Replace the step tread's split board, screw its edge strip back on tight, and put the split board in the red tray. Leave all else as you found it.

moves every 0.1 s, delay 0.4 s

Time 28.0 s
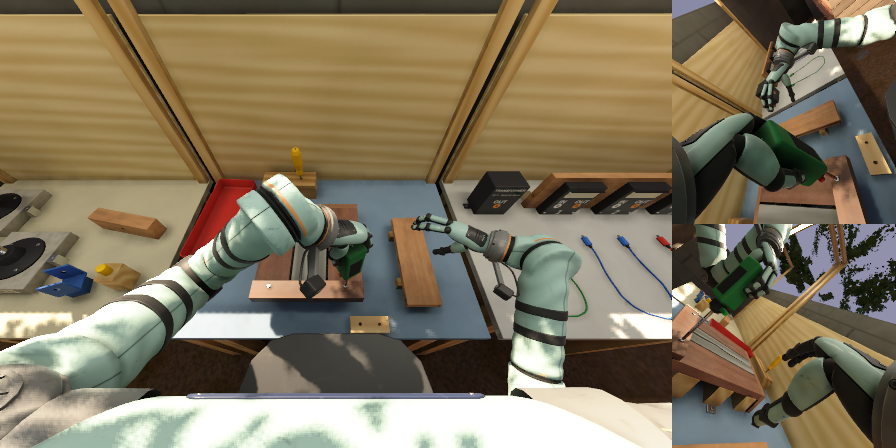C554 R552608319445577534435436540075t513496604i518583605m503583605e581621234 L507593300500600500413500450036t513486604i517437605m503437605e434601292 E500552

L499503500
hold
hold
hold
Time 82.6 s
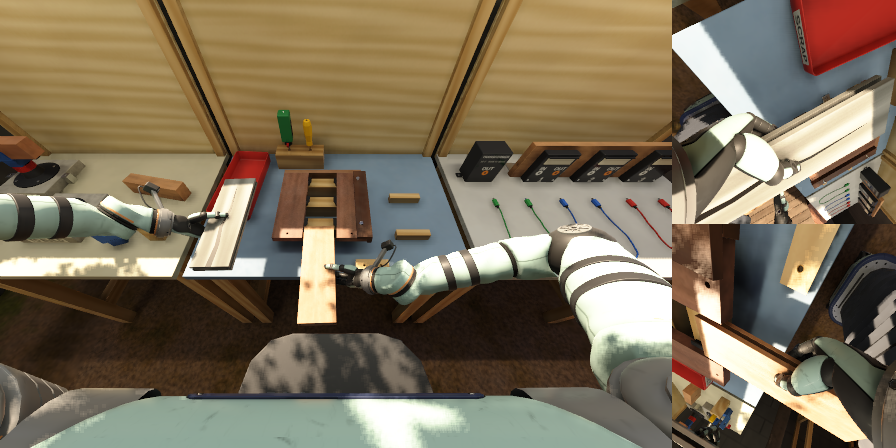C554 R495634314408496539494600496016t514543601i518571605m504572605e600579295 L429615337593502537500400505015t513474604i518447605m502446606e376535274 E500552

hold
R501499500499498501500
R501502501498496502500
R502503500
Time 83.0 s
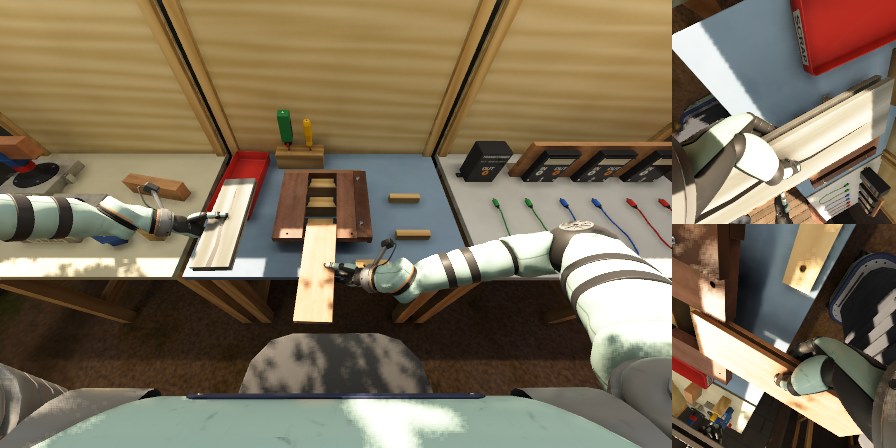C554 R494634314408496539494600495016t514543601i518571605m504572605e600579295 L429615337593502537500400505015t513474604i518447605m502446606e376535273 E500552

R502503500500499501500
R501502501
R500501502499500501500
R501499503
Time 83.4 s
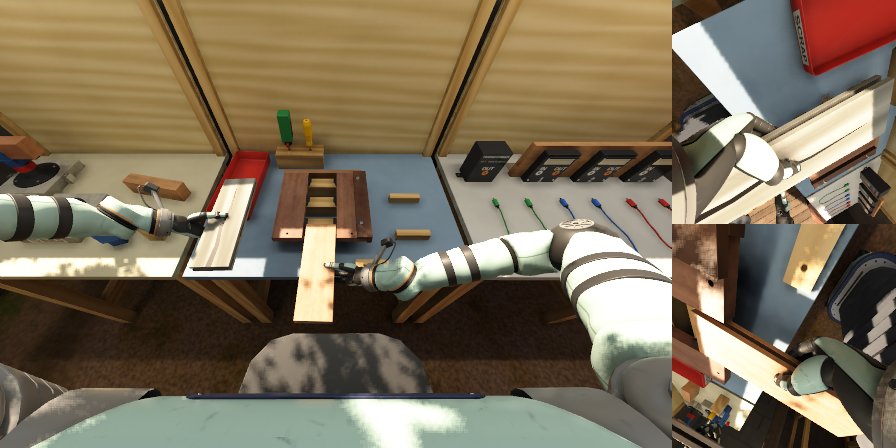C554 R494634314407496536493600493016t514543601i518571605m504572605e600578295 L429615337593502537500400505015t513474604i518447605m502446606e376535274 E500552

R501498503
R501498504
R501498504
R501498504
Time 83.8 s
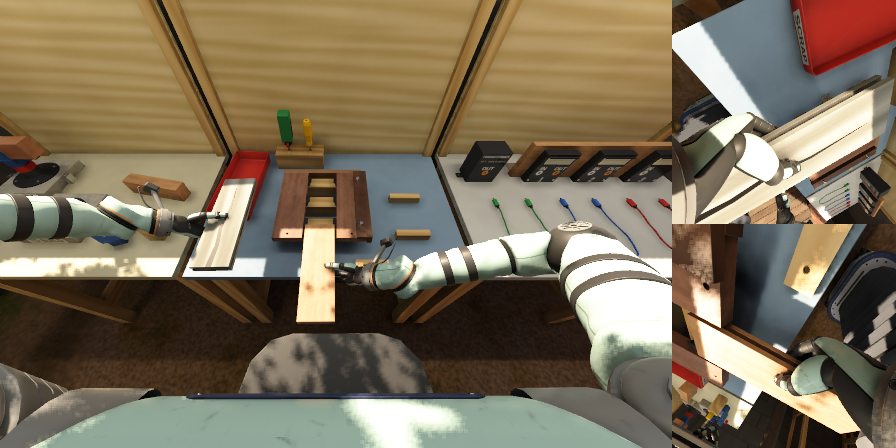C554 R494636315407495535492599493016t513543601i518571605m504573605e599579295 L429615337593502537500400505015t513474604i518447605m502446606e376535273 E500552

R501498504
hold
R501497500
hold
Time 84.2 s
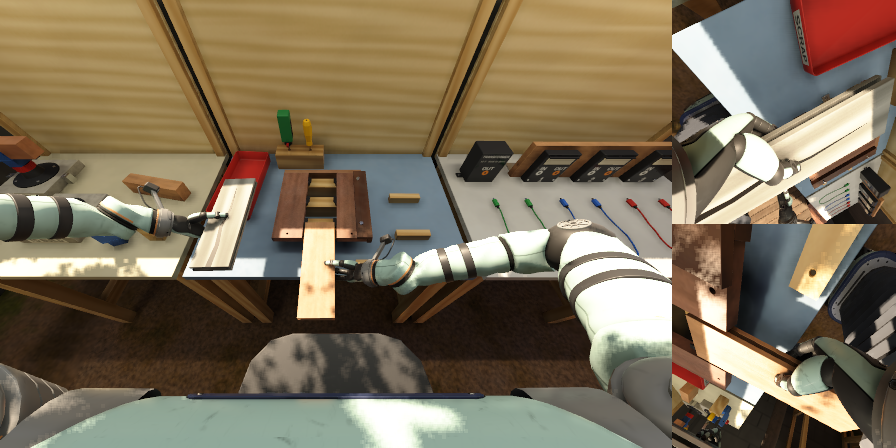C554 R494636317407495535492599492016t513543601i518571605m504573605e599578295 L429615337593502537500400505015t513474604i518447605m502446606e376535273 E500552

R501498499 Lt502474488m501512495
hold
R501498504501500500500t505518489m499491498
R501498512502500500500
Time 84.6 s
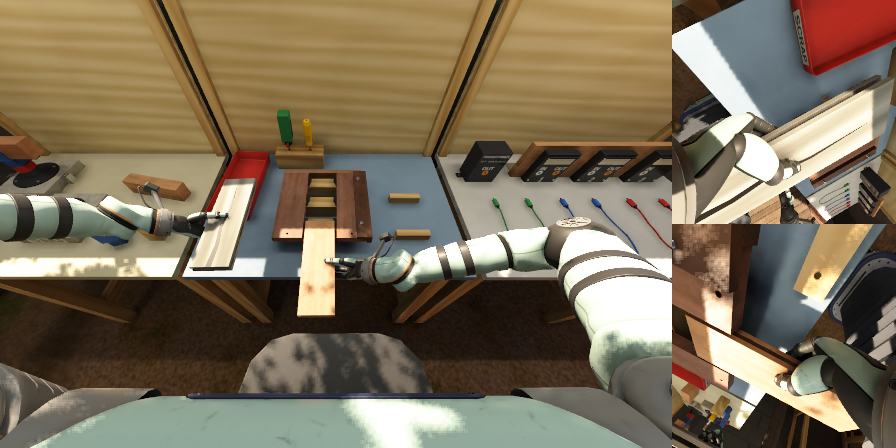C554 R494636319407495535492599492016t513543601i518571605m504573605e599578296 L429615337593502537500400505015t513474604i518447605m502446606e376535273 E500552

R500499516
R501499517502500500500
R501498517502500500500
R501498516502500500500
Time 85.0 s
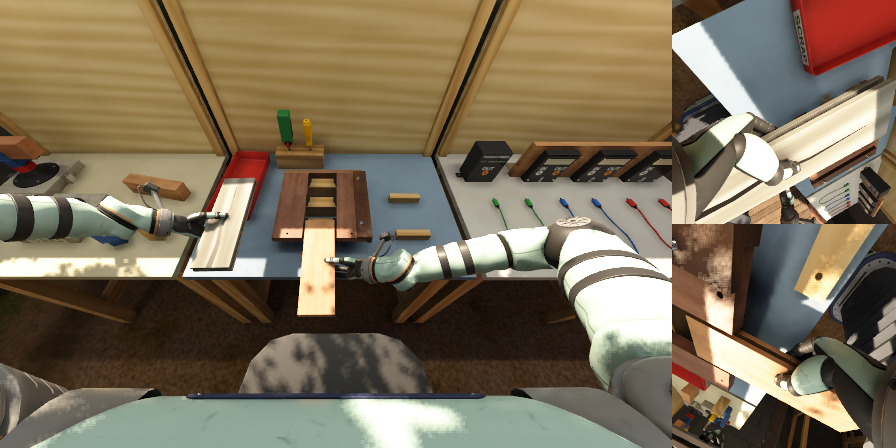C554 R494636320407495535492599493016t513543601i518571605m504573605e598577296 L429615337593502537500400505015t512474604i518447605m502446606e376535273 E500552

R501498511
R501498504501500501500
hold
hold
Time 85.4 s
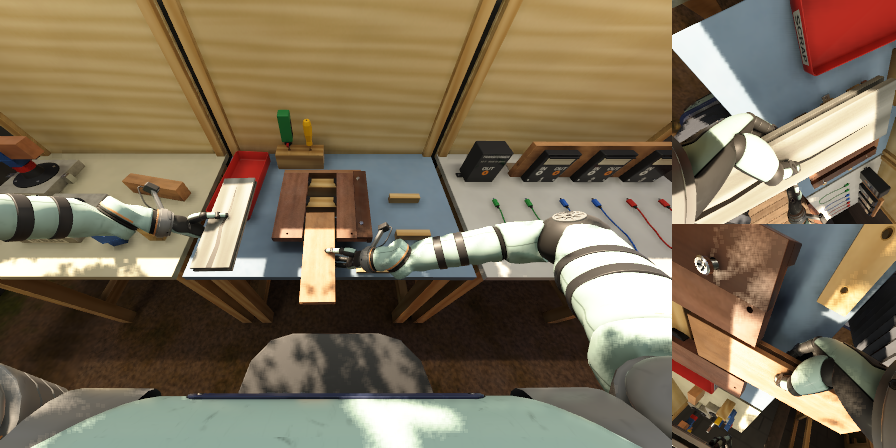C554 R494637327406495535492600495016t513543601i518571605m504573605e596576298 L429615337593502537500400505015t512474604i518447605m502446606e376535273 E500552

R501499498500500500500t505516490i499483498m500493499
R500502497t502508497i499492500m500497500
R500503494500502500500t500499500i500501500m499500500
R500503489500504499500t500499500m500501500
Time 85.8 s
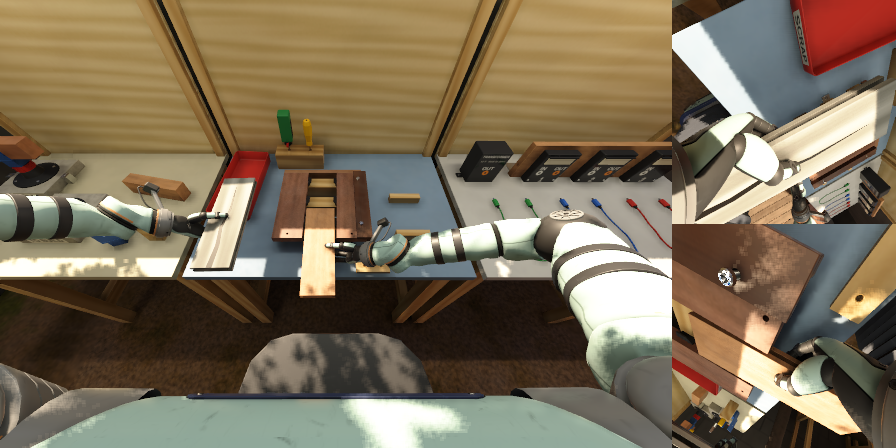C554 R494637331406494535492600497016t513543601i518571605m504573605e596576299 L429615337593502537500400505015t512474604i518447605m502446606e376535273 E500552

R498505479500507499500t500500499i500503500m500502500
R497506470500511498500t499500499i500503500m500503500
R496505462500514497500t499500498i500504500m500504500
R495505458500515497500t499485500i500509500m500509500e497539472
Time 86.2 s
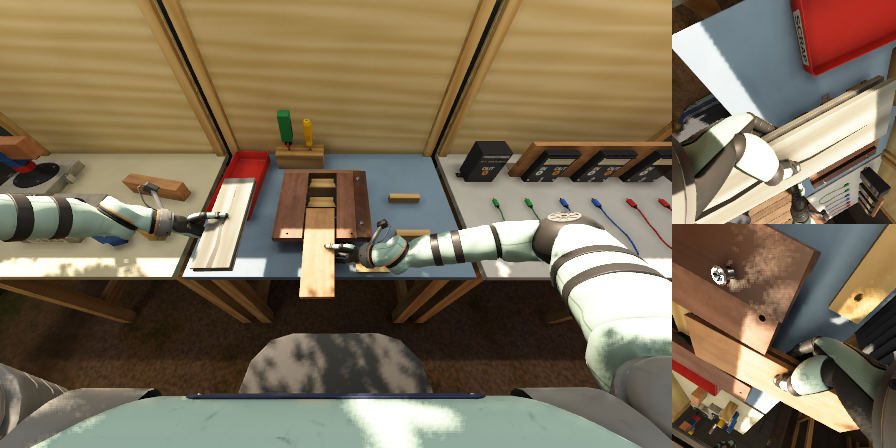C554 R494638330407494536493600497018t514541602i518571606m504573605e595577298 L429615337593502537500400505015t512474604i518447605m502446606e376535273 E500552

R496505458501516497500t499469499i500511500m500514500e493544466
R496505459501515497500t499463498m500511500
R496504466500513498500t500478500i499504500m500505500
R497503476500510499500t500494500i499500500m500499500
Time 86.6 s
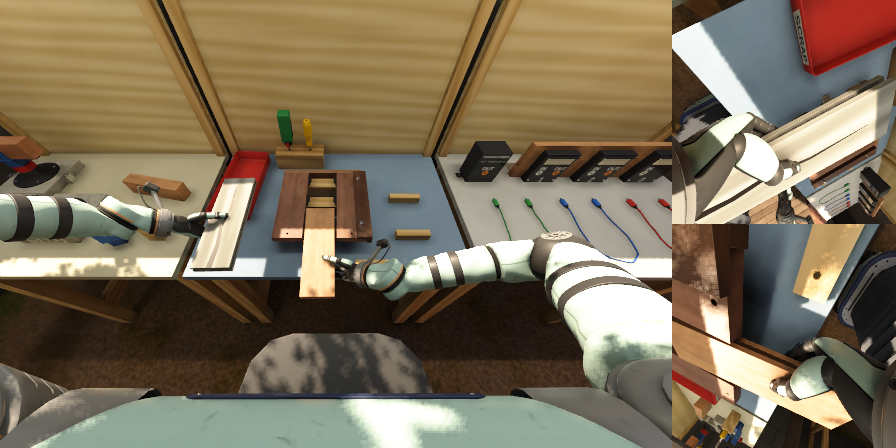C554 R493640319413497549496600499029t513534604i518574606m504576605e596586293 L429615337593502537500400505015t512474604i518447605m502446606e376535274 E500552

R499501487t500502501i500498500m500497500
R500499495500502500500i500497500m500496500
Ri500498499m500495500
Ri500501498m500495500
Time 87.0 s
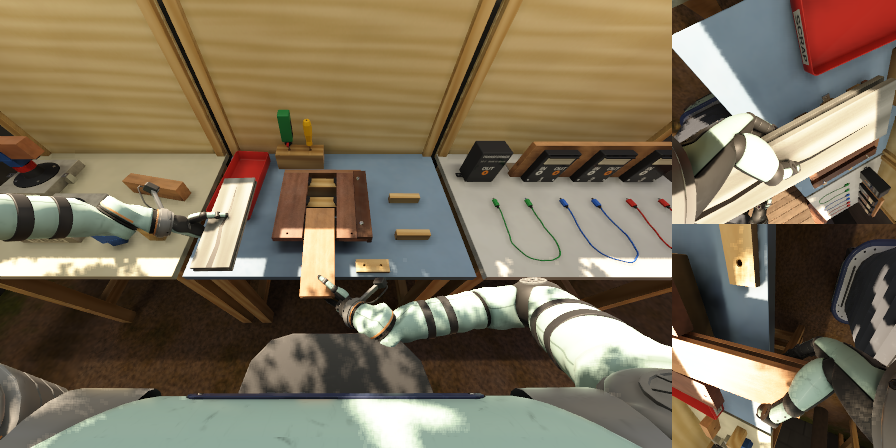C554 R491643303426500567500600500074t512500603i518586605m504588605e592603278 L429615337593502537500400505015t512474604i518447605m502446606e376535274 E500552

Ri500499498m500495500
Rt500503500i500505498
Rt500505500i500500499m500495500
Rt500505500i500496500m500495500
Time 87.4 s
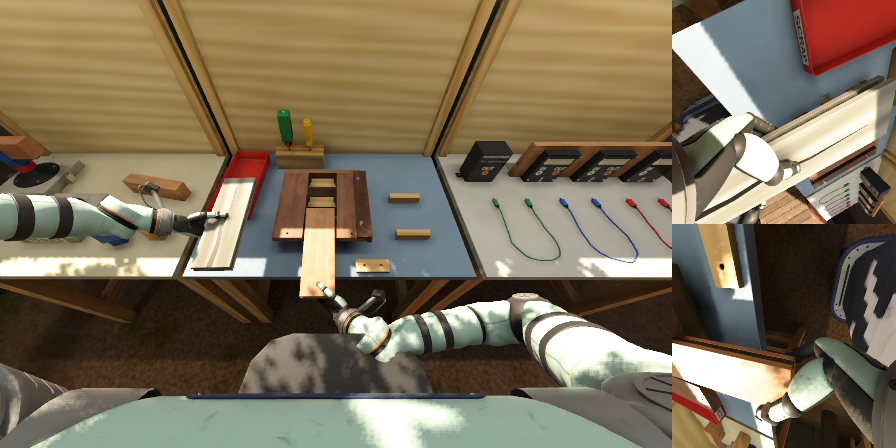C554 R491643300429501571500600500067t512502604i518579607m504584605e590607274 L429615337593502537500400505015t512474604i518447605m502446606e376535274 E500552

Rt500505500i500495500m500495500
Rt500505500i500495500m500495500
Rt500504500i500495500m500495500
Rt500504500i500495500m500495500
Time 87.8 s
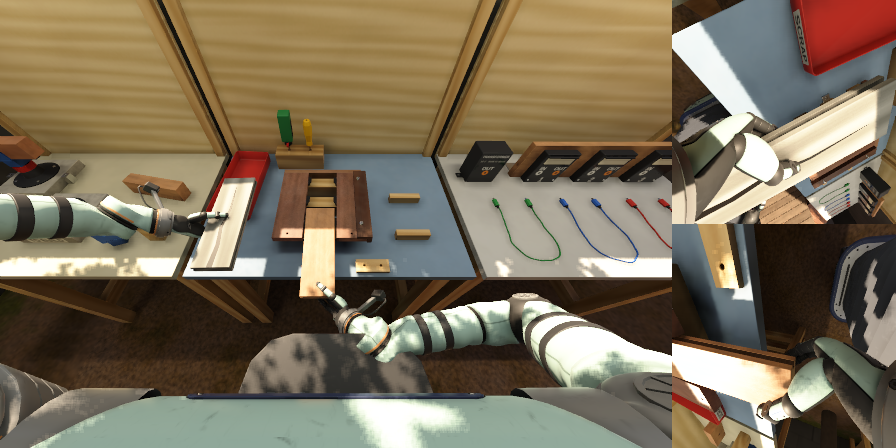C554 R491643300429500570500600500063t512504604i518582605m504579605e590607274 L429615337593502537500400505015t512474604i518447605m502446606e376535274 E500552

Rt500504500i500495500m500495500
Ri500495500m500495500
Rt500503500i500495500m500495500
Rt500503500i500495500m500495500
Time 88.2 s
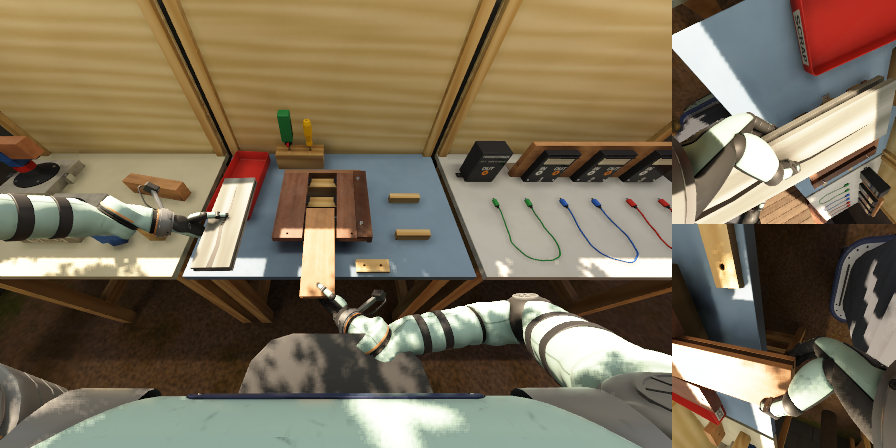C554 R491643300429500570500600500051t512510604i517574605m504572605e590607274 L429615337593502537500400505015t512474604i518447605m502446606e376535274 E500552

Rt500503500i500495500m500495500
Rt500504500i500495500m500495500
Rt500504500i500495500m500495500 Lt503474489i498522490m501513494
Rt500504500i500495500m500495500
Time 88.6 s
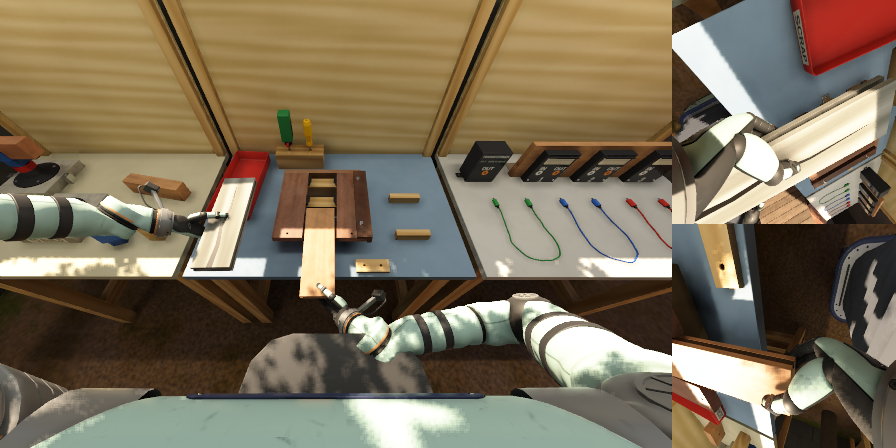C554 R491643300429500570500600500041t512514604i517568605m504566605e590607274 L429615337593502537500400505015t512474604i518447605m502446606e376535274 E500552

Rt500504500i500495500m500495500
Rt500504500i500495500m500495500
Rt500504500i500495500m500495500 Lt504472488i495520491
Rt500504500i500495500m500495500
